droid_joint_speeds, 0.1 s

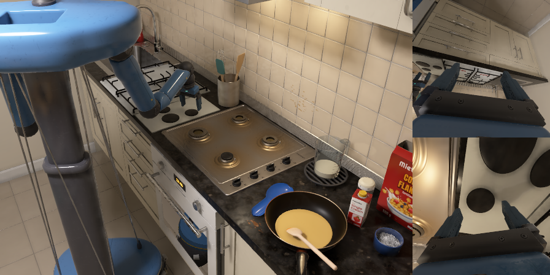R joints 33 17 92 0 -101 0, 488 -478 54, 12 -7 -99, 55 84 0, 89. L joints 20 2 132 36 -110 -48, 463 224 198, 45 -42 -79, 73 68 5, 94. Torso joints 789. Base. Camera -1376 -499 1066, 84 -2 -55, -4 -100 -2

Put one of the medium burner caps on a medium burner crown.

[0.00, -0.02, -0.16, 0.00, 0.18, 0.00, 0.05, 0.01, 0.00, 0.00, 0.01, 0.00, 0.00, 0.00, 0.000, 0.000, 0.000, 0.00]
